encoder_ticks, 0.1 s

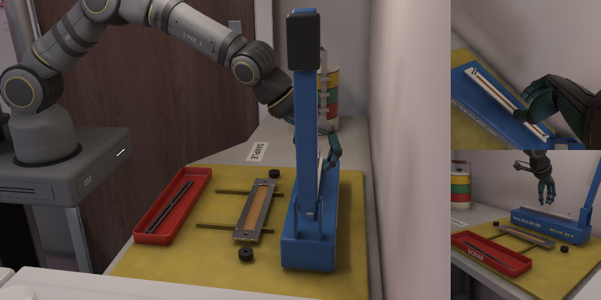R joints -7 45 -18 75 32 28 -25, 658 -31 129, 0 1 -100, 100 -1 0, 26, tips 13 20 104, 18 59 105, 3 59 106. Torso joints 524. Base. Camera 716 -824 491, -26 89 -39, 97 25 -7
1971,2555,1839,2897,2409,2366,1760,26,13,20,104,18,59,105,3,59,106,524,0,0,2048

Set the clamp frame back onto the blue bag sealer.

1969,2543,1838,2908,2407,2367,1759,27,13,18,104,18,60,105,3,61,105,524,0,0,2048
